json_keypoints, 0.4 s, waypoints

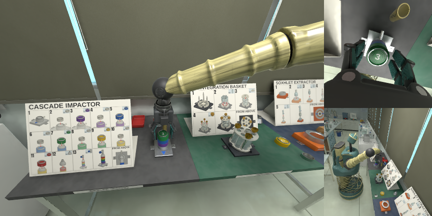R 528 61 96, 0 0 -100, 23 -97 0, 74. Base. Camera 140 12 472, 85 12 -51, 14 -99 0
{"arm": {"points": [527.1, 60.3, 216.3, 516.8, 106.7, 96.5, 538.2, 14.8, 96.2]}, "base": [0.0, 0.0, 0.000]}

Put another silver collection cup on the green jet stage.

{"arm": {"points": [527.7, 54.8, 236.3, 517.4, 101.7, 116.7, 539.0, 9.9, 116.0]}}
